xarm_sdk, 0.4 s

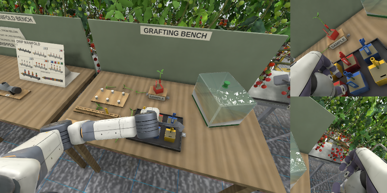R 550 -376 343, 35 -19 -92, 81 -43 40, 16, tips 17 25 107, 17 69 108, 6 43 74, -10 40 66, -22 39 60. L 476 71 132, 10 0 -100, -99 -12 -10, 7, tips 15 -32 125, 15 -66 127, 6 -43 74, -10 -40 66, -22 -40 58. Base. Head 15 45. Camera 129 20 665, 68 18 -71, 26 -97 0
right.set_servo_cartesian([549.7, -376.2, 343.5, 156.6, 0.2, 61.7])
right.set_gripper_position(140)
right.move_thumb(17.2, 25.2, 106.7)
right.move_index(17.0, 68.6, 108.1)
right.move_middle(6.0, 43.4, 73.8)
right.move_ring(-10.0, 40.4, 66.2)
right.move_little(-21.7, 39.1, 59.8)
left.set_servo_cartesian([476.2, 71.4, 132.4, -174.3, -0.7, -82.9])
left.set_gripper_position(66)
left.move_thumb(14.8, -32.4, 124.8)
left.move_index(14.6, -66.1, 126.6)
left.move_middle(6.0, -43.5, 73.8)
left.move_ring(-10.2, -40.2, 66.0)
left.move_little(-21.9, -40.1, 58.3)
base.move(0.0, 0.0, 0.0)
head.move(14.8, 44.9)

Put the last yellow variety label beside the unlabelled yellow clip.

right.set_servo_cartesian([549.4, -375.8, 343.8, 156.6, 0.2, 61.7])
right.set_gripper_position(142)
right.move_thumb(17.1, 25.3, 106.7)
right.move_index(16.7, 68.3, 108.0)
right.move_middle(6.0, 43.4, 73.9)
right.move_ring(-10.0, 40.4, 66.3)
right.move_little(-21.4, 39.1, 59.8)
left.set_servo_cartesian([494.3, 161.2, 156.4, -176.5, -0.3, -85.3])
left.set_gripper_position(45)
left.move_thumb(14.6, -32.5, 124.8)
left.move_index(15.6, -61.1, 125.6)
left.move_middle(5.7, -43.4, 73.8)
left.move_ring(-10.2, -40.2, 66.1)
left.move_little(-20.9, -39.1, 59.3)
base.move(0.0, 0.1, 0.0)
